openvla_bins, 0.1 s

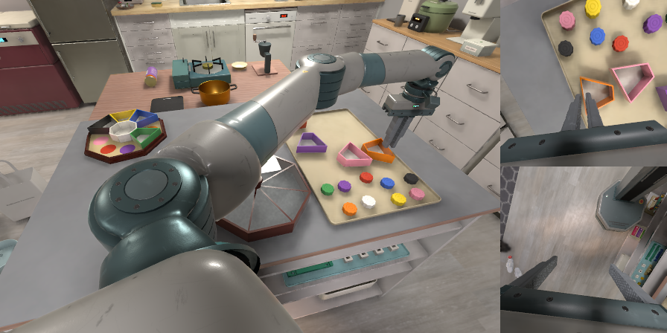R 523 348 -12, 0 72 70, -47 -62 63, 128. L 466 -78 771, 0 72 70, -100 2 -2, 13. Base. Head 62 44. Camera 537, 0 -72 -70

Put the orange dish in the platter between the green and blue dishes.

128 128 128 128 128 128 255 128 130 130 128 128 128 25 128 128 128 128 128
